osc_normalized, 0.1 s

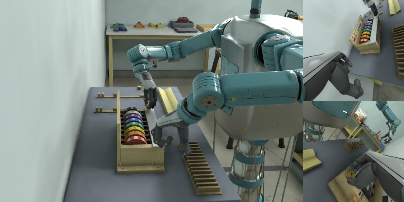R 421 -103 106, 0 0 -100, -31 95 0, 18, tips 11 30 124, 24 62 125, 7 63 125. L 406 444 174, 0 0 -100, -73 68 0, 30, tips 16 -15 107, 16 -78 108, 6 -44 74. Base. Camera 530 1236 601, -8 -94 -34, -100 8 3

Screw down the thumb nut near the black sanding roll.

[0.000, 0.000, 0.000, -0.001, -0.002, -0.200, 0.97, 0.000, 0.000, 0.000, 0.000, 0.000, 0.000, 0.000, 0.000, 0.000, 0.000, 0.000, 0.000, 0.000, 0.000, 0.000, 0.38, 0.000, 0.000, 0.000, 0.000, 0.000, 0.000, 0.000, 0.000, 0.000, 0.000, 0.000, 0.000]
